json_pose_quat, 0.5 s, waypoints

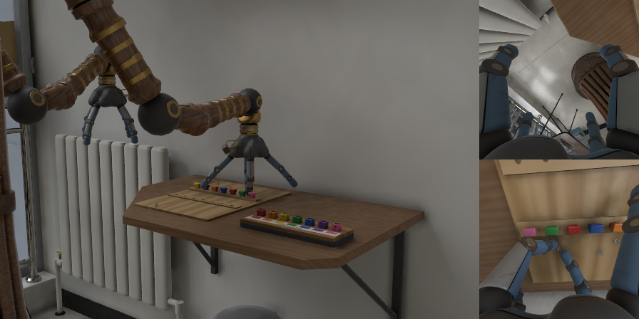R 659 -429 28, 0 0 -100, 85 53 0, 16, tips 0 -18 179, 146 0 158, 0 18 179, -146 0 157. L 592 85 175, 0 0 -100, 0 -100 0, 195, tips 0 110 179, 110 0 179, 0 -110 179, -110 0 179. Camera -939 -1260 432, 87 47 -17, 48 -88 0
{"right": {"position": [0.659, -0.429, 0.028], "rotation": [0.000, -0.485, -0.875, 0.000], "gripper": 0.016, "thumb": [0.000, -0.018, 0.179], "index": [0.146, 0.000, 0.158], "middle": [0.000, 0.018, 0.179], "ring": [-0.146, 0.000, 0.157]}, "left": {"position": [0.592, 0.085, 0.175], "rotation": [0.001, -1.000, 0.000, 0.001], "gripper": 0.195, "thumb": [0.000, 0.110, 0.179], "index": [0.110, 0.000, 0.179], "middle": [0.000, -0.110, 0.179], "ring": [-0.110, 0.000, 0.179]}}

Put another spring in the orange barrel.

{"right": {"position": [0.659, -0.430, 0.026], "rotation": [0.002, -0.490, -0.872, 0.001], "gripper": 0.000, "thumb": [0.000, -0.009, 0.179], "index": [0.145, 0.000, 0.158], "middle": [0.000, 0.009, 0.179]}}
